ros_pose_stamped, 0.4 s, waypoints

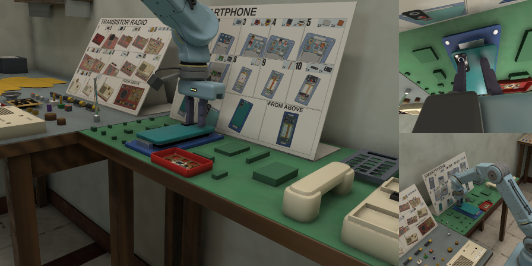R 630 -76 42, 0 0 -100, 0 -100 0, 25. Camera 104 -597 222, 70 66 -28, 69 -72 4
pose: {position: {x: 0.6301, y: -0.0758, z: 0.0417}, orientation: {x: 1.000, y: 0.001, z: 0.002, w: 0.000}}
gripper: {position: 0.0255}

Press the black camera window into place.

pose: {position: {x: 0.6292, y: -0.0759, z: 0.0559}, orientation: {x: 1.000, y: 0.001, z: -0.001, w: 0.000}}
gripper: {position: 0.0654}
